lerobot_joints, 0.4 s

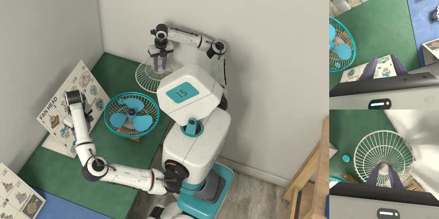R joints 122 64 -104 90 104 -105 -114, 448 -402 176, 0 0 -100, -64 -77 0, 35. L joints 117 31 -93 73 -71 107 -141, 517 204 233, 0 0 -100, 7 100 0, 54. Torso joints 301. Base. Camera -202 865 1622, 26 -56 -79, -87 -48 5
{"right_j1.pos": 122.2, "right_j2.pos": 64.4, "right_j3.pos": -103.9, "right_j4.pos": 90.5, "right_j5.pos": 104.0, "right_j6.pos": -105.1, "right_j7.pos": -114.3, "right_grip.pos": 27, "left_j1.pos": 116.9, "left_j2.pos": 31.4, "left_j3.pos": -93.5, "left_j4.pos": 72.6, "left_j5.pos": -71.1, "left_j6.pos": 106.7, "left_j7.pos": -140.9, "left_grip.pos": 42, "t1.pos": 301.1, "forward.pos": 0.0, "left.pos": 0.0, "turn_left.pos": 0.0}

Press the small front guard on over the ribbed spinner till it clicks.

{"right_j1.pos": 125.1, "right_j2.pos": 55.6, "right_j3.pos": -98.7, "right_j4.pos": 90.5, "right_j5.pos": 110.3, "right_j6.pos": -110.1, "right_j7.pos": -103.5, "right_grip.pos": 0, "left_j1.pos": 116.9, "left_j2.pos": 31.5, "left_j3.pos": -93.4, "left_j4.pos": 72.7, "left_j5.pos": -71.1, "left_j6.pos": 106.7, "left_j7.pos": -140.9, "left_grip.pos": 42, "t1.pos": 301.3, "forward.pos": 0.0, "left.pos": 0.0, "turn_left.pos": 0.0}
